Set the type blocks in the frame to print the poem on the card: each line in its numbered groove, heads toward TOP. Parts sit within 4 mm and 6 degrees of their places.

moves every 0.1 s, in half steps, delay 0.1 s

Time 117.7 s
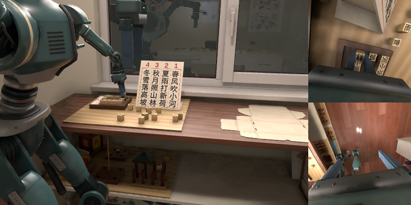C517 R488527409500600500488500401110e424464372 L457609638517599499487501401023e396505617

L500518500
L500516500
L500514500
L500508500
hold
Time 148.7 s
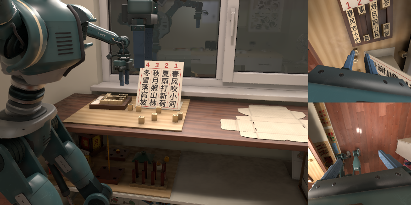C517 R495527408500600500487500401110e430464371 L462588617500600500557500582030e392505612

B510500500
B509500500
B508500499
B507500499
B505500499
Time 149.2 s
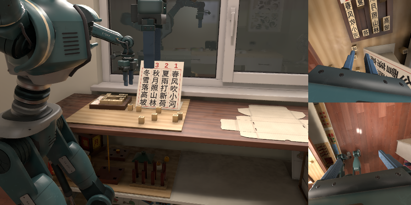C517 R500527407500600500487500401110e435464370 L467588617500600500557500582030e397505612

B504500500
hold
hold
hold
hold
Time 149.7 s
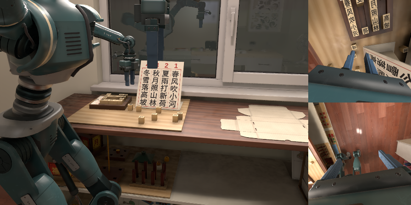C517 R501527407500600500487500401110e436464370 L468588617500600500557500582030e398505612

hold
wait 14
B505500500
B515499499
B529498498
B541497496
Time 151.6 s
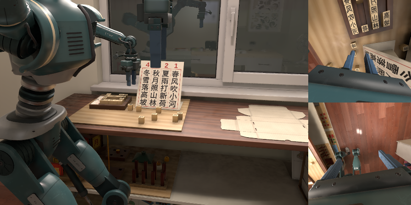C517 R504527406501600500487500401110e438464370 L472588616500600500557500582030e401505611

B551497496
B558496496
B563496495
B565496495
B564496495
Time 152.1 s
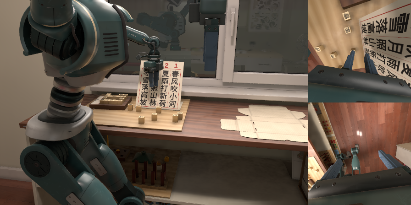C517 R532527399500600500485500401110e463464364 L503588609500600500558500581030e430505606

B560496495
B554496496
B545497497
B534498497
B522499498
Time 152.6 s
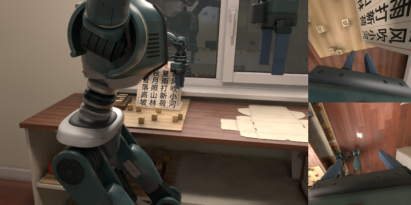C517 R561527391500600500484500401110e494464357 L535588601499600500560500580030e465505599

B510499499
hold
hold
hold
hold
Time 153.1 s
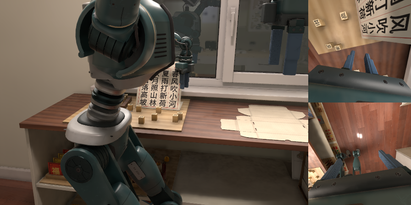C517 R562527390500600500484500401110e497464356 L537588601500600500560500580030e468505598

hold
hold
L514502498500500500503
L532504499500504500500
L560508506500520500500
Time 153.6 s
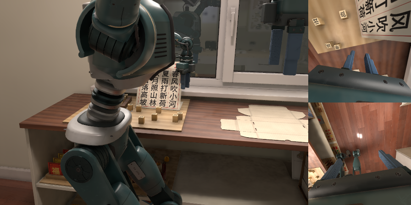C517 R563527390500600500484500401110e497464356 L540588600500600500560500580033e469505599

L580512517500542500500
L584516537500564500500
L576516558500580500500e574520513
L559514579500586500500e561522508
L543514590499588498500
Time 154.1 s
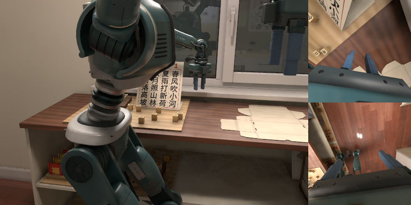C517 R563527390500600500484500401110e497464356 L560592613499600500595501532033e491510604

L527514600501588497500
L515514603502584499500
L505512605502562499500
L499512606502534499500
L488516604502514499500
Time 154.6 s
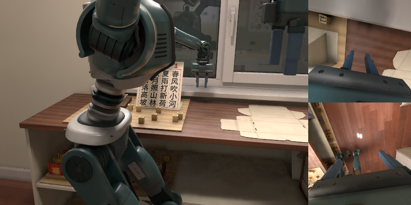C517 R563527390500600500484500401110e497464356 L564595639500600500596500472033e504513604

L476520598500504500500
L453520587
L434520567
L412518539
L405518512502500499500
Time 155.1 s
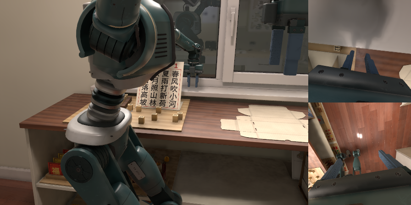C517 R563527390500600500484500401110e497464356 L551600659500600500595500470033e510515603

L407520498e422476511
L422520493e437484506
L454518494e469494503
L479516498e492500501
hold
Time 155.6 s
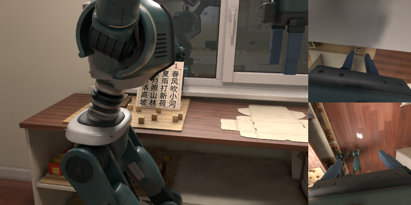C517 R563527390500600500484500401110e497464356 L534604658500600501595500470033e497511604

hold
L500500500
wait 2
L498512501
L496526502
L496536502
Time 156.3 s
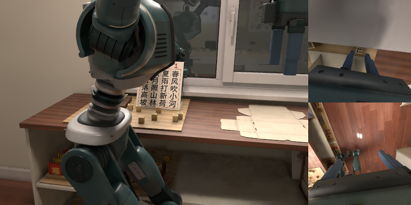C517 R563527390500600500484500401110e497464356 L533607658500600501595500470033e500513604

L498538501
L500532500
L500524500
L498514501
hold
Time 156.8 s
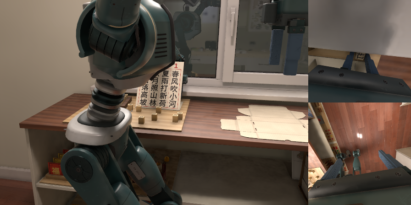C517 R563527390500600500484500401110e497464356 L533615658500600501595500470033e506516603

hold
L500498500500500500467
hold
hold
hold
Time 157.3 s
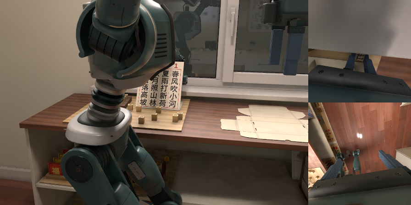C517 R563527390500600500484500401110e497464356 L533615658500600501595500470023e506516603

hold
hold
L500484500
Re500500500 L502466499e476480504
L504442500500502500500
L511428500500508500500
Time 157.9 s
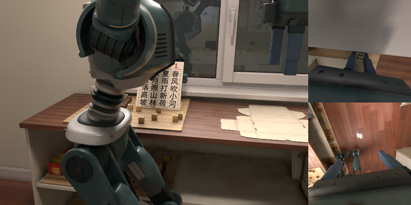C517 R563527390500600500484500401110e497464356 L533610658500600501595500470023e501512604

L543434498500530500500
L574454493500552500500
L599476486498568501500
L600490479498572501500
L585494451500570500500
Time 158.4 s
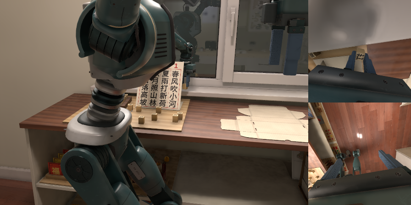C517 R563527390500600500484500401110e497464356 L547598657499600500580501440023e504512604

L560490425502560499500
L530486405502536499500
L507486394
L488488391e440476503
L478490392e441484500
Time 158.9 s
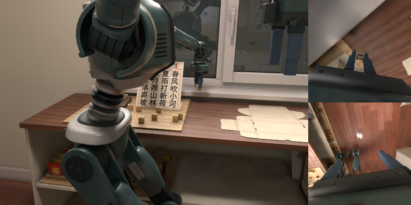C517 R563527390500600500484500401110e497464356 L561595637499600502548502412023e501510604

L463492394
L451494399
L432498412
L417502428
L404506451
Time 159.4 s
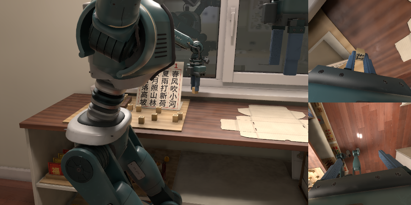C517 R563527390500600500484500401110e497464356 L548593608500600502548502412023e481501602

L396508472498500501500e422470473
L391512492e420472468
L391514507e427472465
L393514515e437472462
L403514517e442482464
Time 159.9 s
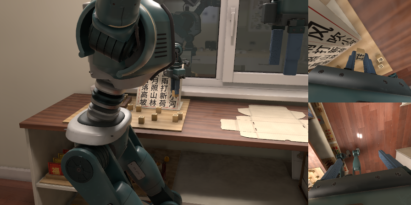C517 R563527390500600500484500401110e497464356 L520596604500600501548501412023e461493593

L425510514
L452506511
L476504506
hold
L500500500
